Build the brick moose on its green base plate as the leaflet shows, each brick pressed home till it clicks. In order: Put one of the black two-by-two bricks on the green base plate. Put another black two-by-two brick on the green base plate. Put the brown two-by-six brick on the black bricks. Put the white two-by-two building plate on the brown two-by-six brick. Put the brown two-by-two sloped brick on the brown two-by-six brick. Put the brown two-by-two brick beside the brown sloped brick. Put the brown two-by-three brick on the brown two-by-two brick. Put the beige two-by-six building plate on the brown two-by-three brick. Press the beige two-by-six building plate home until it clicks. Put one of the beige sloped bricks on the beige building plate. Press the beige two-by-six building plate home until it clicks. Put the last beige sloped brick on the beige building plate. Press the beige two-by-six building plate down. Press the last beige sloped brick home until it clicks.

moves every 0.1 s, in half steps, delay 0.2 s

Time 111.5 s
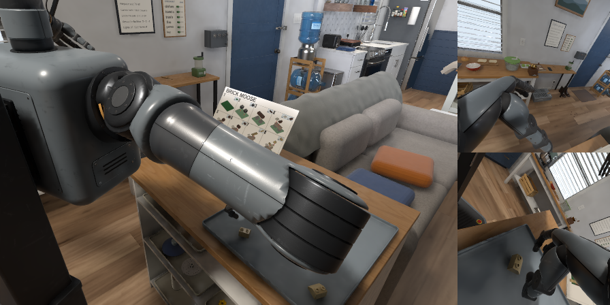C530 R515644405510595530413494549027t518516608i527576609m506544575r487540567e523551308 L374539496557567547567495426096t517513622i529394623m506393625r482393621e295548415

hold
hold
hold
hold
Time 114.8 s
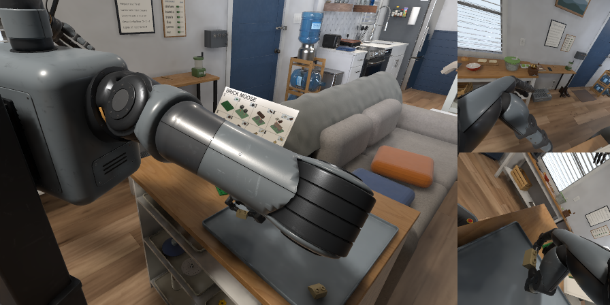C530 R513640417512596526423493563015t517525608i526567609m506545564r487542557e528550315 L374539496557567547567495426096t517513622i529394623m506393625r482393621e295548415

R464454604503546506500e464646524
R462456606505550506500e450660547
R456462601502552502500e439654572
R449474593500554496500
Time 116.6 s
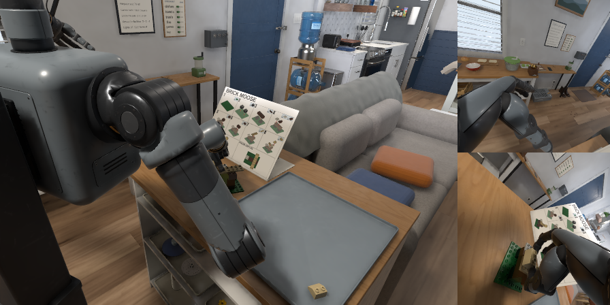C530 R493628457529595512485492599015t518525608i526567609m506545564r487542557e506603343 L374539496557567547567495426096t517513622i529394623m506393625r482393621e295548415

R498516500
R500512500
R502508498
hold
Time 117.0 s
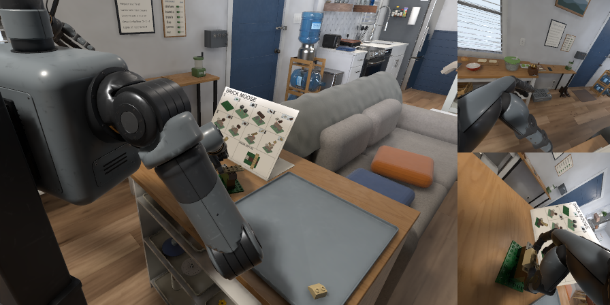C530 R493631457531594512487492599015t518525608i526567609m506545564r487542557e505603343 L374539496557567547567495426096t517513622i529394623m506393625r482393621e295548415

R500500500
hold
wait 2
R500504500
R500506500
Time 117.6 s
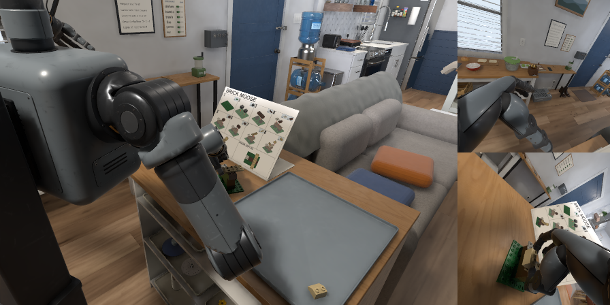C530 R493632457531594512487492599015t518525608i526567609m506545564r487542557e505603343 L374539496557567547567495426096t517513622i529394623m506393625r482393621e295548415

hold
hold
R500504500
hold
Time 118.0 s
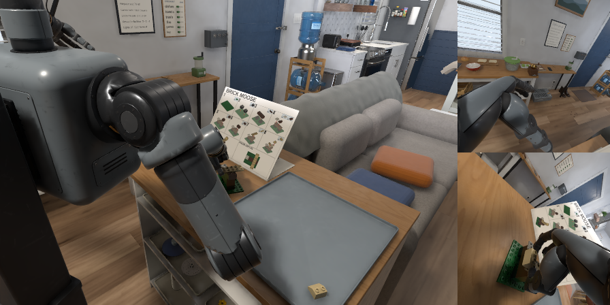C530 R493632457531594512487492599015t517525607i526567609m506545564r487542557e504603342 L374539496557567547567495426096t517513622i529394623m506393625r482393621e295548415

hold
hold
R502506498
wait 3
R500506500
hold
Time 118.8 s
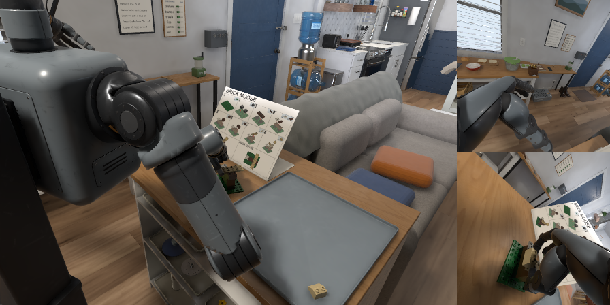C530 R493632457531594512487491599015t517525607i526567609m506545564r487542557e504603342 L374539496557567547567495426096t517513622i529394623m506393625r482393621e295548415

R502506500i499492496r500501500
hold
hold
hold
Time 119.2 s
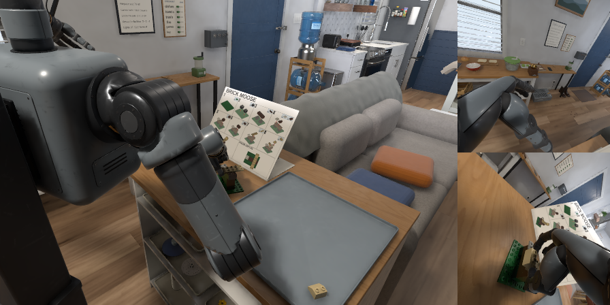C530 R493633457531594512487491599015t517525607i526567609m506545564r486543557e504604342 L374539496557567547567495426096t517513622i529394623m506393625r482393621e295548415

R500506498
hold
hold
hold
R502506500
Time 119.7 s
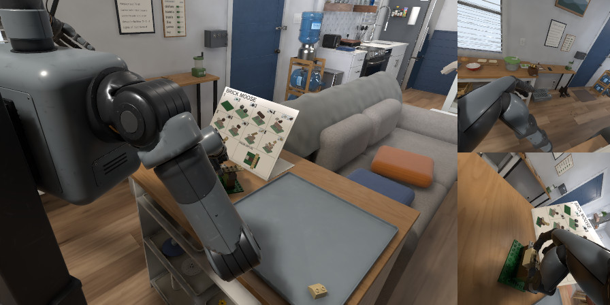C530 R493633457531594512487491599015t517525607i526567609m506545564r486543557e504604342 L374539496557567547567495426096t517513622i529394623m506393625r482393621e295548415

R502508500
hold
hold
hold
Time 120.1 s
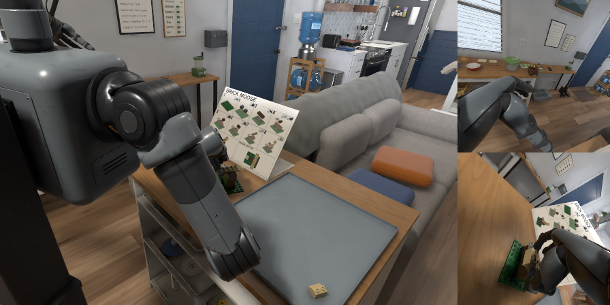C530 R493633457531594512487491599015t517525607i526567609m506545564r486543557e504604342 L374539496557567547567495426096t517513622i529394623m506393625r482393621e295548415

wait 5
R502504500t501502500i500496499
R502502500t499500500i500499500
Rt500499500i500501500
R502500500t500498500i500502500
R500488500t500497500i500502500
R500474500t500496500i500503500
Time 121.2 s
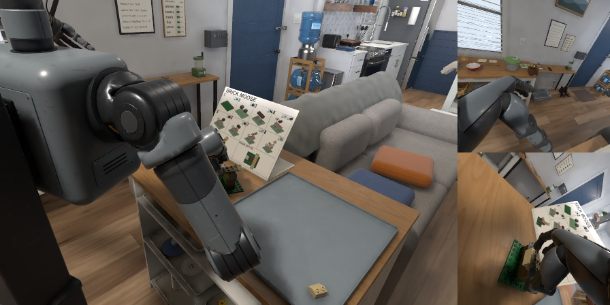C530 R493633457531594512487492599016t517524607i526568609m506545564r486543557e504604342 L374539496557567547567495426096t517513622i529394623m506393625r482393621e295548415

R502474502500500502500t500493500i501507500m500499504r500498504
R507482507499502506500t500495500m500500506r500498506
R518492522494502519500m500500506r500498507
R532502537487500529500i500501500m500500506r500499505
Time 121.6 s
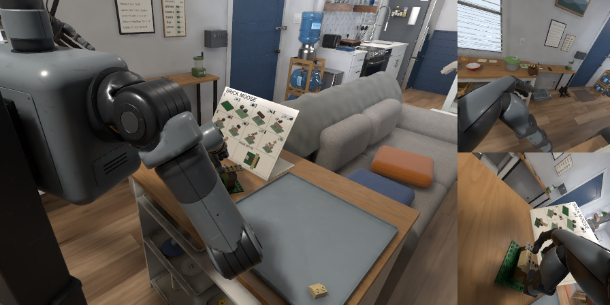C530 R493629457531594512487492599022t517520607i526572609m506545564r486543557e505603343 L374539496557567547567495426096t517513622i529394623m506393625r482393621e295548415

R538506542485500536500m500499505r500499504
R534508541487500535500m500499504
R523512528492500523500r500500502
R511516513497500510500m500500501
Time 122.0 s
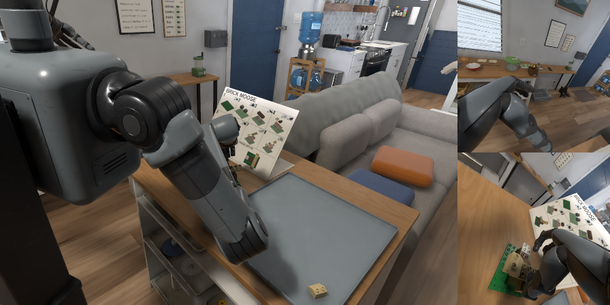C530 R498629463512599504489497599027t517517607i527576609m506544572r487540565e509602351 L374539496557567547567495426096t517513622i529394623m506393625r482393621e295548415

R502520502498500504500
R500520500
R500520500
R500524500
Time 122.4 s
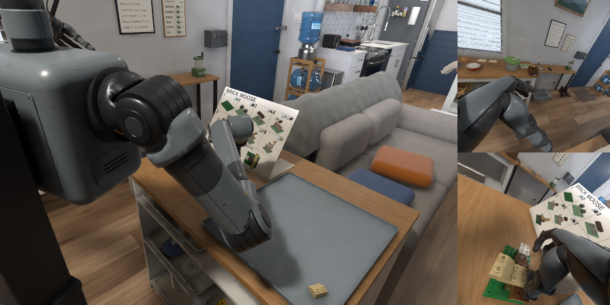C530 R501633467501600500488500599027t517517607i527576609m506544575r487540567e510601356 L374539496557567547567495426096t517513622i529394623m506393625r482393621e295548415

R500524500t501499501
hold
hold
R502518502
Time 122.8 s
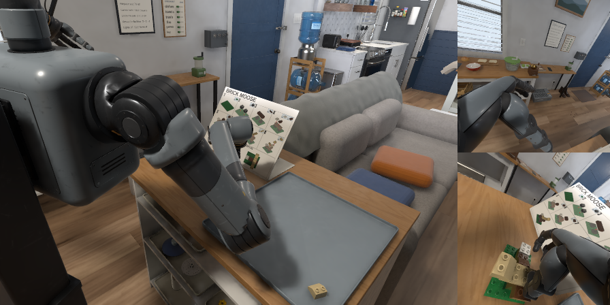C530 R501633467501600500489500599026t516518607i527576609m506544575r487540567e510601356 L373539495557567548567495426096t517513622i529394623m506393625r482393621e295548415

R500510502
R500498502t501498502
R502482500
R503466494504498500500t501498501
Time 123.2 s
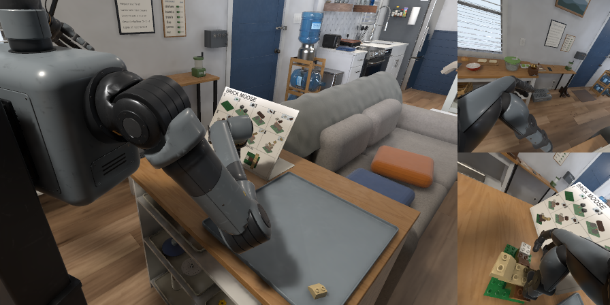C530 R501633467501600499489501599026t517517607i527576609m506544575r487540567e510601356 L374539495557567547567495426096t517513622i529394623m506393625r482393621e295548415

R509456485506492497500t500500499
R523460466510484495500
R537468446513474491500
R553478424517464486500
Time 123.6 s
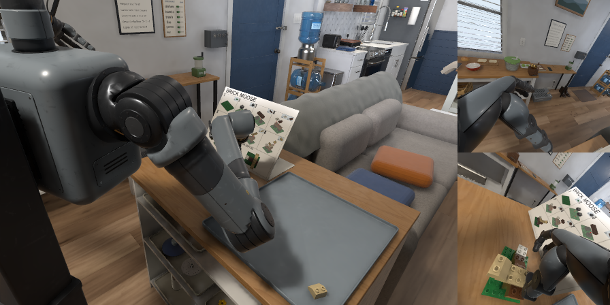C530 R502627466501600501486499599028t518515608i527576609m506544575r487540567e512600355 L374539496557567547567495426096t517513622i529394623m506393625r482393621e295548415

R565486409518456482500
R568496399514452481500e515434386
R566508393508454479500e504434397
R560520392500456480500e499436414
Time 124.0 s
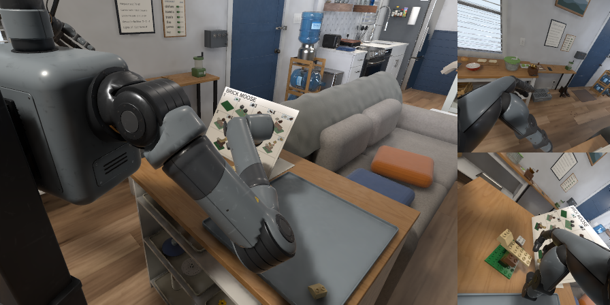C530 R513622451509598515461490592027t518516607i527576609m506544575r487540567e518591335 L374539496557567547567495426096t517513622i529394623m506393625r482393621e295548415

R553530390492458483500e497442430
R551532388486460483500e492448444
R553530386484460483500
R551524384481460486500
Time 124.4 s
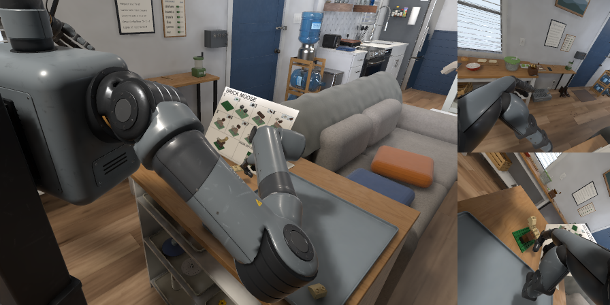C530 R526625428518596522432496573027t518516607i527576609m506544575r487540567e518577315 L374539496557567547567495426096t517513622i529394623m506393625r482393621e295548415

R548520381477460488500
R549520383473460493500
R551524384467458495500
R551526386460458502500
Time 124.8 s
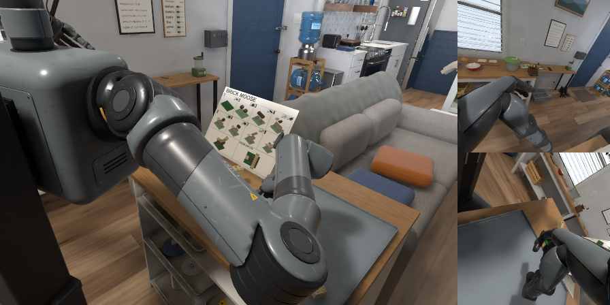C530 R539631400523596515412514545027t518516607i527576609m506544575r487540567e516565305 L374539496557567547567495426096t517513622i529394623m506393625r482393621e295548415

R549528387453460511500
R548534395451462515500
R543536405453466517500
R534534422463474516500
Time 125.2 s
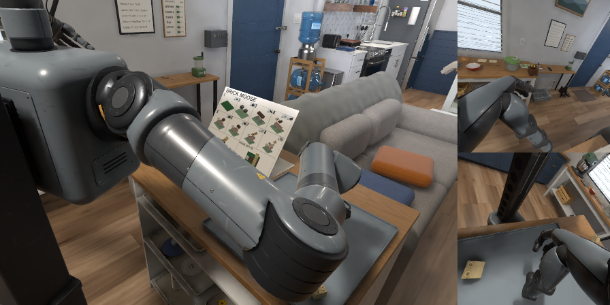C530 R548635378519598497403519515027t518516607i527576609m506544575r487540567e520559307 L374539496557567547567495426096t517513622i529394623m506393625r482393621e295548415

R527532443473480513500
R515528466483488508500
R507520485
R500512496496500500500
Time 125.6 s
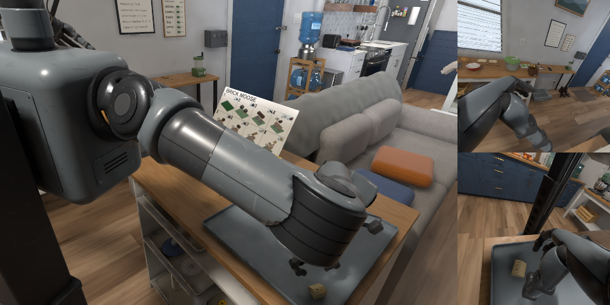C530 R556644359510596473401508489027t518516607i527576609m506544575r487540567e528558317 L374539496557567547567495426096t517513622i529394623m506393625r482393621e295548415

hold
R500500500
hold
hold
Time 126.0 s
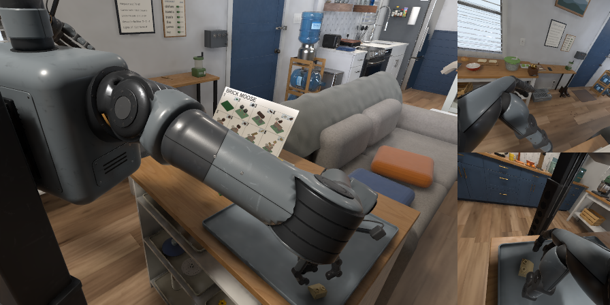C530 R556646358510595471401506488027t518516607i527576609m506544575r487540567e528559317 L374539496557567547567495426096t517513622i529394623m506393625r482393621e295548415

R502506502
R502514504
R501520506498500502500
R501524506
R500528502
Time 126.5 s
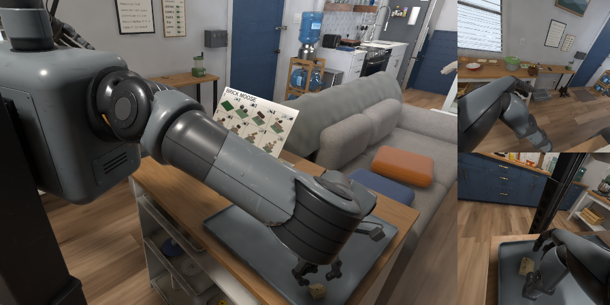C530 R556648359510595471401506488027t518516607i527576609m506544575r487540567e528560318 L374539496557567547567495426096t517513622i529394623m506393625r482393621e295548415

R500526500t500503500i500497500
R500520500t500505500i500495500
R500514498
R500508500t500504500i500495500
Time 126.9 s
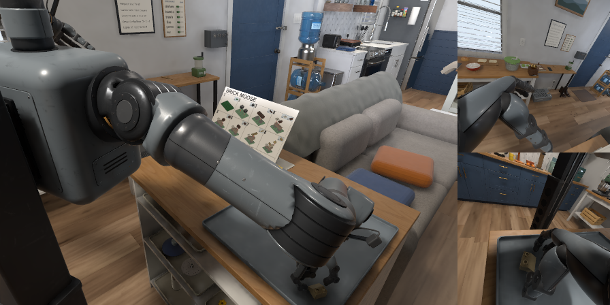C530 R556654359509595470401505488024t518518607i526574609m506544575r487540567e528565321 L374539496557567547567495426096t517513622i529394623m506393625r482393621e295548415

Ri500495500
Rt500502500i500495500
Rt500502500i500495500
Rt500499500i500499500
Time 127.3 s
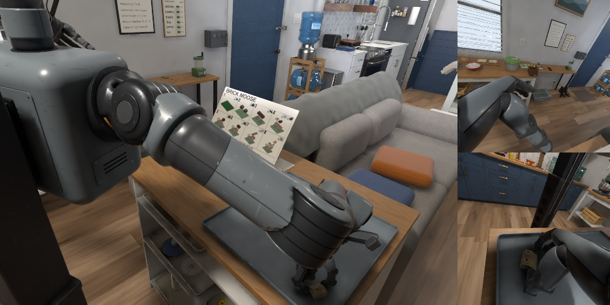C530 R556655359509595470401506488018t518522608i526568609m506544575r487540567e528566321 L374539496557567547567495426096t517513622i529394623m506393625r482393621e295548415

Rt500501500i500498499m500500499r500500499
Rt500504499i500496498m500500497r500500497
Rt500507498i499494497
Rm500500497r500500497
Rt501507498i500492497m500500497r500500497
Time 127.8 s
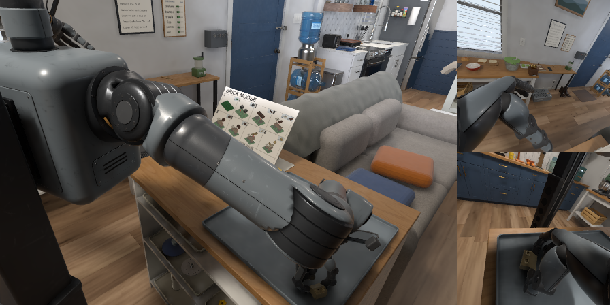C530 R556655359509595470401506488016t517523608i526566609m506544573r487540565e528566321 L374539496557567547567495426096t517513622i529394623m506393625r482393621e295548415

R500498500m500500497r500500497
R500492500m500500497r500500497
R500484500m500500497r500500497
R500474500
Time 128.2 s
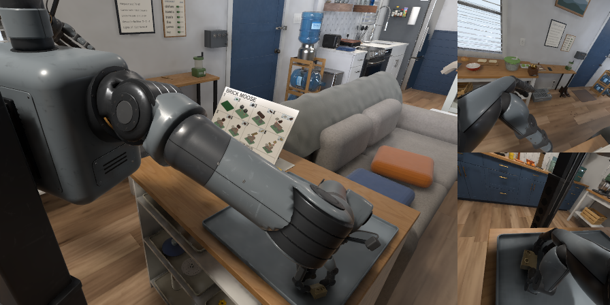C530 R556655359509595470401506488014t517524607i526567609m506544570r487540562e528566321 L374539496557567547567495426096t517513622i529394623m506393625r482393621e295548415

R498462502502500498500m500500497r500501497
R492454517508498497500
R483450534514496495500
R472452557521492492500m500501498r500501499
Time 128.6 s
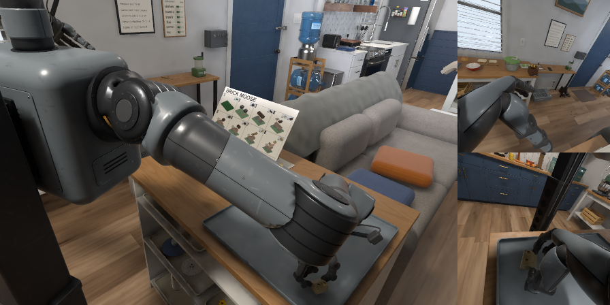C530 R556649360510595471401506488014t517524608i526567609m506544567r487541559e528562319 L374539496557567547567495426096t517513622i529394623m506393625r482393621e295548415

R462456578529488489500
R453462595535482488500
R450466605535478488500
R449468612527472493500
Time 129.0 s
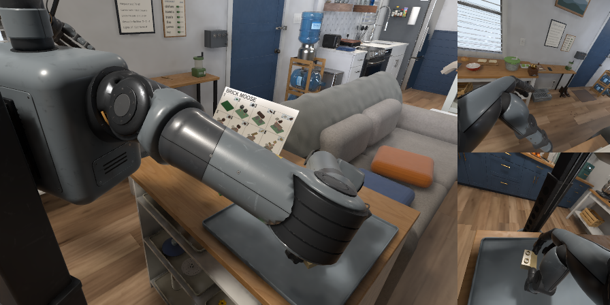C530 R551639372517598487402515484015t517524608i526567609m506545564r487542557e527556315 L374539496557567547567495426096t517513622i529394623m506393625r482393621e295548415

R449470614520466496500
R447474618512460499500
R447476618506454499500
R449476618500448498500
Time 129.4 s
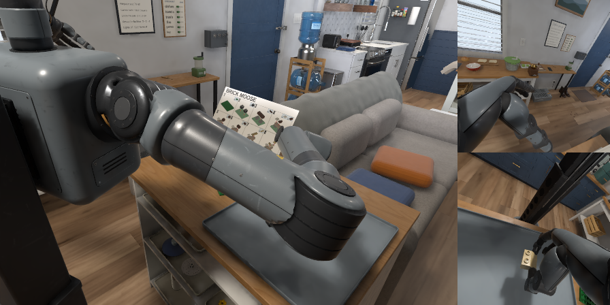C530 R538631400523596513410526465015t517524608i526567609m506545564r487542557e532560325 L374539496557567547567495426096t517513622i529394623m506393625r482393621e295548415

R449474618494444497500
R448472620489438493500
R448472620485434489500e498526663
R447476618480430484500e491488672
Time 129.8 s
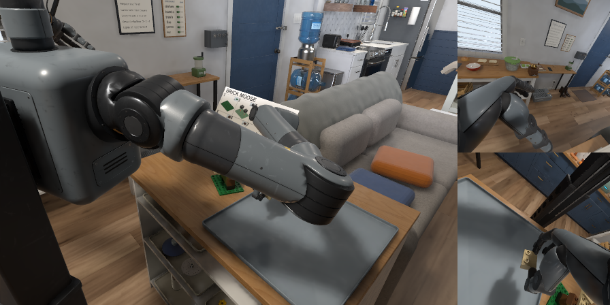C530 R528626422518596519428526436015t517525608i526567609m506545564r487542557e536567345 L374539496557567547567495426096t517513622i529394623m506393625r482393621e295548415

R449482612476428480500e481458671
R454496599476434478500e467444656
R458510587478440480500e453450635
R470520565482454484500e452466599
